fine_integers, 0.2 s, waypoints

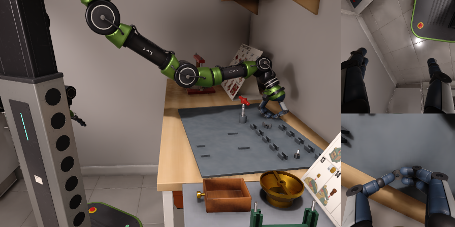R 485 -775 891, 0 0 -100, 24 97 0, 11, tips 0 -15 130, 12 12 131, -12 13 131. L 191 220 746, 30 0 -95, -95 0 -30, 126, tips 0 75 145, 12 -74 147, -12 -74 147. Base. Camera -656 -933 1339, 80 48 -36, 50 -86 -4
48498,-77479,89060,-3804,-31162,9,1098,0,-1532,12951,1151,1205,13071,-1152,1346,13129,19108,21992,74624,-20543,20606,-3104,12610,0,7515,14545,1151,-7404,14655,-1151,-7405,14655,0,0,0

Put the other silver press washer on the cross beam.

48499,-77503,90326,-3794,-31163,-7,0,0,-1175,12814,1152,998,12938,-1152,935,12938,19097,21997,74634,-20546,20606,-3110,12610,0,7519,14543,1152,-7410,14652,-1152,-7410,14652,-3,-4,-4
